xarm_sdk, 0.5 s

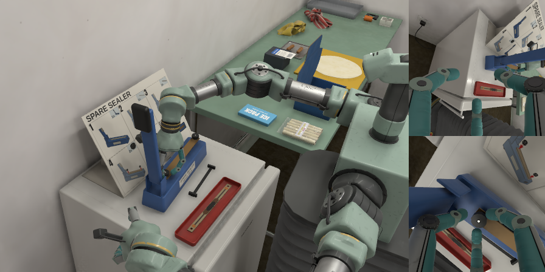R 595 68 106, -1 20 -98, 13 -97 -20, 34, tips 0 -26 147, 22 13 147, -22 12 147. L 472 408 222, 54 -55 -64, 49 -41 77, 63, tips 0 40 146, 34 -20 147, -34 -20 147. Base. Camera 102 903 968, 32 -74 -59, -90 -44 6
right.set_servo_cartesian([595.2, 68.1, 105.7, -168.6, -1.1, 7.6])
right.set_gripper_position(205)
right.move_thumb(0.0, -25.5, 146.6)
right.move_index(21.5, 12.8, 147.0)
right.move_middle(-21.6, 12.3, 146.5)
left.set_servo_cartesian([472.1, 408.3, 222.0, 130.0, 2.7, 46.8])
left.set_gripper_position(378)
left.move_thumb(0.0, 39.7, 146.3)
left.move_index(34.4, -20.0, 146.9)
left.move_middle(-34.0, -19.8, 146.7)
base.move(0.0, 0.0, 0.0)

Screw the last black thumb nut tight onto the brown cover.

right.set_servo_cartesian([595.4, 68.6, 99.5, -176.4, -1.0, 18.0])
right.set_gripper_position(206)
right.move_thumb(0.0, -25.2, 146.3)
right.move_index(21.4, 12.6, 147.0)
right.move_middle(-22.0, 12.4, 146.7)
left.set_gripper_position(380)
left.move_thumb(0.0, 39.8, 146.1)
left.move_index(34.3, -20.0, 146.9)
left.move_middle(-33.8, -19.8, 146.8)
base.move(-0.1, 0.0, 0.0)
